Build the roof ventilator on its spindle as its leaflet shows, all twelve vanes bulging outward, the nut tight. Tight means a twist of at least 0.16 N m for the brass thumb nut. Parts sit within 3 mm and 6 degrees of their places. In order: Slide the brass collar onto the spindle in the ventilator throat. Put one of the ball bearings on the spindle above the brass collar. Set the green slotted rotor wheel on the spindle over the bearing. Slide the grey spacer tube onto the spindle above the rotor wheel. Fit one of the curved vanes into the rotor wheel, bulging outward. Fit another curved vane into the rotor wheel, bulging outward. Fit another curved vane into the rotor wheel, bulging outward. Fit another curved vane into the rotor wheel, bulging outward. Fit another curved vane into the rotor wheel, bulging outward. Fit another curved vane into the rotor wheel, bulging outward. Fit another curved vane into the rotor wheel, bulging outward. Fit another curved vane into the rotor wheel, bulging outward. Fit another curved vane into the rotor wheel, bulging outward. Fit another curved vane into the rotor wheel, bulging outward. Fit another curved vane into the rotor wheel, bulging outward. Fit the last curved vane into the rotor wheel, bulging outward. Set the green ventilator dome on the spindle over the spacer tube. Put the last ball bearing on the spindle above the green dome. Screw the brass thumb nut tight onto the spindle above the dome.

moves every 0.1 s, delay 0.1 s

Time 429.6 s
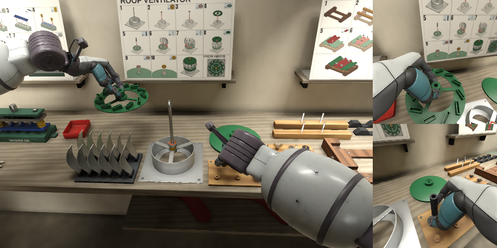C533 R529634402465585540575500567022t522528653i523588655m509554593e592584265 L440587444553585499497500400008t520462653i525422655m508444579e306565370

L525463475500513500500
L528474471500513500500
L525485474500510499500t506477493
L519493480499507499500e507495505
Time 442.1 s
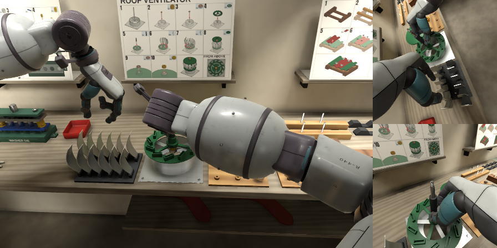C533 R486611412466585541575498566004t523540653i524574654m509556578e576572301 L432594409455589503412456481025t522473653i522410655m509446592e324552380

R501500501500495500500 L532515508t500490500i501510500
Rt500499500 L539518509t499490500i500506500e534501516
Ri500501500 L541521509501500500500t500496500i501506500e538500516
R502500499t500499500i500501500 L538522508t500497500e532502513
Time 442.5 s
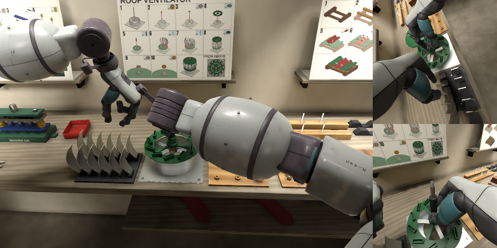C533 R486611412464585539571498570007t522538653i524575654m509556578e577572299 L445600412455589502412456481009t521463653i523420655m509446592e335553385

R509499492t500496500i499505500m500500501 L523526505t500498499i500505499
R518496484t500491500i499509500m500500502 L508527504t500499500i500501500
R530495482t499488500i498512500m500498508 L498525502
R540495487500501500500t499488500i498513500m499499511 L495520500
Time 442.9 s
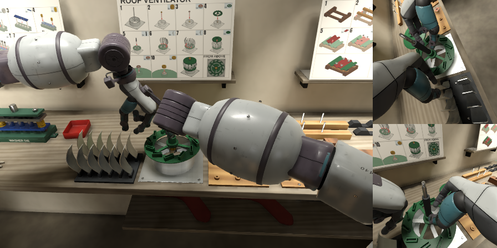C533 R491611408464585539571498570017t522532653i523582654m509555580e580571295 L453611415455589503412456481006t522461653i524424655m509446592e344555389

R549498498499502501500t500489500i499512500m499499509 L497511499
R552501509499503501500t500492500i499509500m500500506e513498474
R552504516m500500503e509499480
R551506518500502500500i500503500m500501502e507501484 L499500501
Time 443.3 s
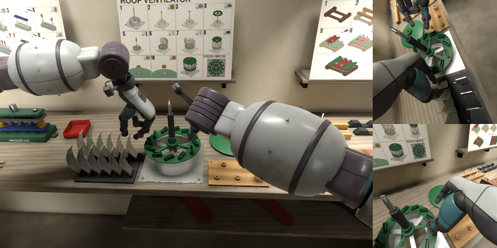C533 R511610408464585539573499568035t521519653i521596654m509554591e587571282 L452615414455589504412456481006t521461653i524423655m509446592e342558389

R550510520500502500500
R548514522500502500500m500500501
R545518525
R542521526
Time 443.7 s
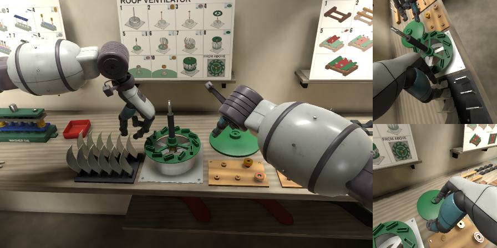C533 R532615417465585539575500567038t521518653i521598654m508554593e589573277 L452615415455589504412457481006t521461653i524423655m509446592e342558389

R540524527501501500500e497509506
R538523527e496508508
R531518522e496507508
R521514515
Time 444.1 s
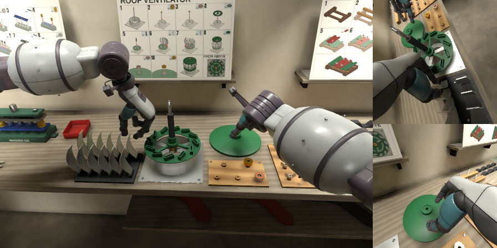C533 R548624428465585539575500566038t521518653i522598654m508554593e588576279 L452615415455589504412457481006t521461653i524423655m509446592e342558389

R510508508
R503502503
hold
hold
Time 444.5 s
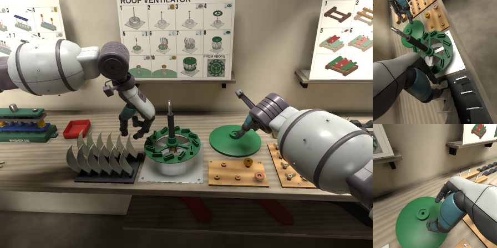C533 R552627431465585540575500566038t521518653i521598654m508554593e587578280 L452615415455589504412456481006t521461653i524423655m509446592e342558389

Lt500498500i500502500
Lt500495500i500505500
Lt500495500i501506500
Lt500495500i501506500
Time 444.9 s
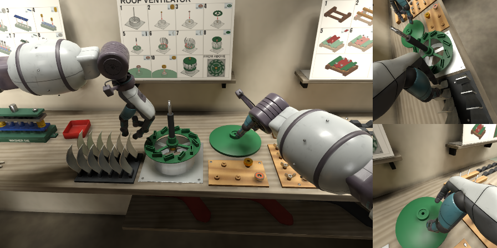C533 R552627431465585540575500566038t521518653i522598654m508554593e587578280 L452615415455589504412457481002t522458653i524426655m509446592e342558389

Lt500495500i501506500
Lt500495500i501506500
L500498500t499495500i500505500
L501487500t500495500
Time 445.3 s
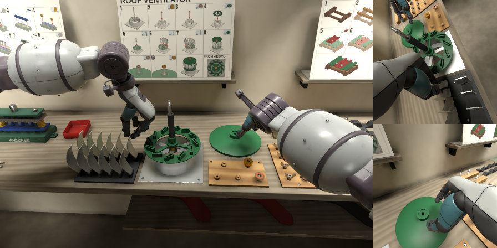C533 R552627430465585540575500566038t521518653i522598654m508554593e587578280 L452615415455589504412457481000t522453654i525433656m509446592e342558389

L502474500t500497498i500505498e503487500
L504460500t501493497i501508497m500500497e506479499
L505452500501499498500t502489495i502510496m500501496e504479498
L502458502503498493500t501487496i501507498m500500496e493486495
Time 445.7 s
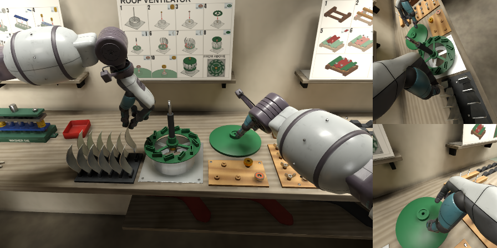C533 R552627431465585540575500566038t521518653i522598654m508554593e587578280 L453603415455589504412457481000t521454654i525438654m509446591e343553389

L497469505505497488500t501487496m500500496
L492481507507496485500m500500496
L491490506508496484500
L495496506508496484500t502488496m500500496
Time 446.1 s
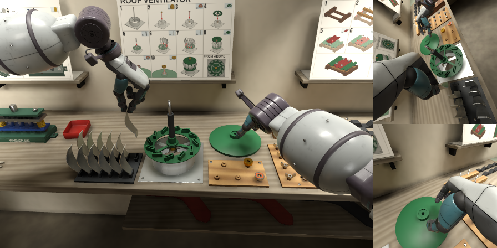C533 R552627430465585540575500566038t521518653i522598654m508554593e587578280 L453591417471595509407474473000t521453653i525436655m509446586e336551386

L501498505508496486500
L510502502507497490500m500500496
L517506499505498495500
L515505498t502489497m500499497
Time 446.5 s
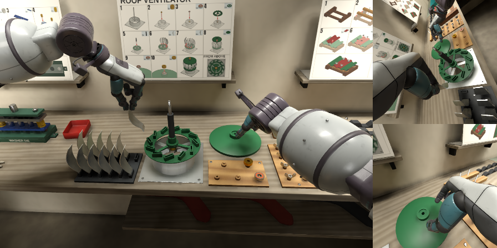C533 R552627430465585540575500566038t521518653i522598654m508554593e587578280 L455591419487597518406493467000t521452653i525436655m509446581e326555382

L506503500501500500500
hold
L498500500
hold
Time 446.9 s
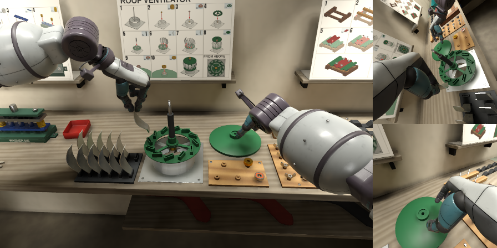C533 R552627431465585540575500566038t521518653i522598654m508554593e587578280 L458592419487597520406494467000t521452653i525436655m509445579e329556383

hold
L502501500
L504502501501501500500
L505502501
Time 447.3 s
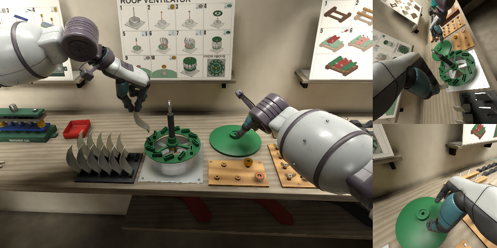C533 R552627430465585540575500566038t521518653i522598654m508554593e587578280 L458592419487597520406494467000t521452653i525436655m509445579e329556383

L505503501501501500500
L505503501e504496501
L505503501501501500500e503497501
L506502501501501500500
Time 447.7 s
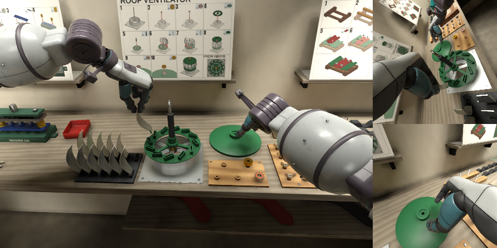C533 R552627431465585540575500566038t521518653i522598654m508554593e587578280 L460593419487597521405495468000t521452653i525436655m509445579e330556384

L505503501
L503504501500501500500
L502505500500501501500
L503503499500500503500
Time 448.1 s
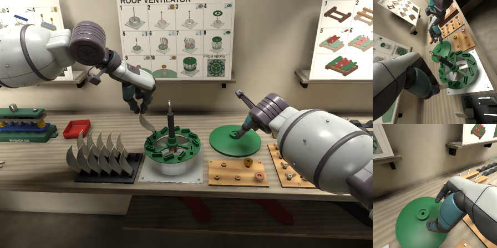C533 R552627430465585540575500566038t521518653i522598654m508554593e587578280 L462595420487597522405495469000t521452653i525436655m509445579e332556385

L506500499500500505500
L508499499500500506500
L508499499500500507500
L507499500500500507500
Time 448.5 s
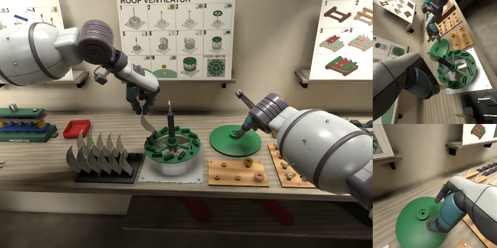C533 R552627430465585540575500566038t521518653i521598654m508554593e587578280 L464595419481596522406488469000t521452653i525436655m509445579e336554386

L507499499500500507500
L507499499499500507500t503488496m500499499
L507499500499500506500
L507500501498500505500
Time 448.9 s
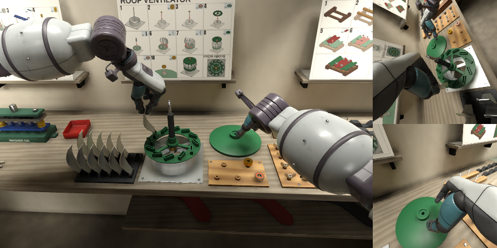C533 R552627430465585540575500566038t521518653i522598654m508554593e587578280 L466595419471593521407478470000t521452653i525436655m509444578e344551389

L506501504496500505500
L506501505495501505500
L504501506494500504500
L503501506494500503500
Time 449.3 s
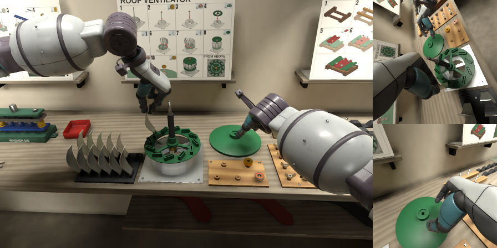C533 R552627431465585540575500566038t521518653i522598654m508554593e587578280 L468595420465592516409470472000t522452653i525436655m509444578e351550391

L502501507495500502500
L502502506495500501500e508500502
L501503506495500501500e505499501
L501504506495500501500
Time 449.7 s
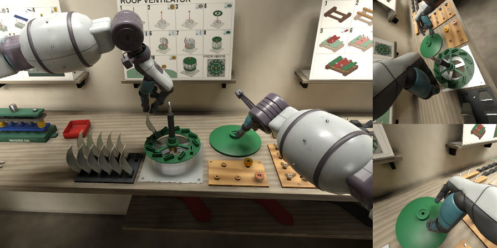C533 R552627431465585540575500566038t521518653i522598654m508554593e587578280 L469596422462592509410466474000t522452653i525436655m509444578e355550392

L501504505496500501500
L501503504497500501500
hold
hold
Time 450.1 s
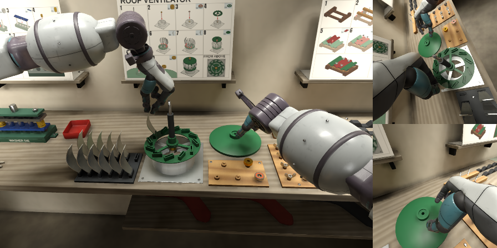C533 R552627431465585540575500566038t521518653i522598654m508554593e587578280 L470597424461592504410463476000t522452653i525436655m509444578e357550392

L500499500
hold
hold
L503501503500507500500
L506502507500514500500
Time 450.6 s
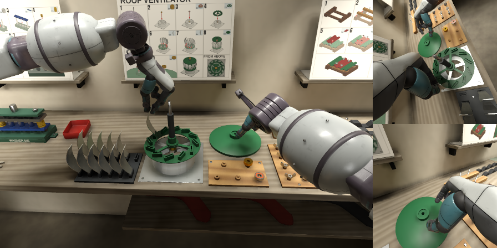C533 R552627430465585540575500566038t521518653i522598654m508554593e587578280 L469597424461592504410463476000t522452653i525436655m509444578e358550392

L508502508500517500500
L508502508500517500500
L508501507500517500500
L508500507500517500500e510501502
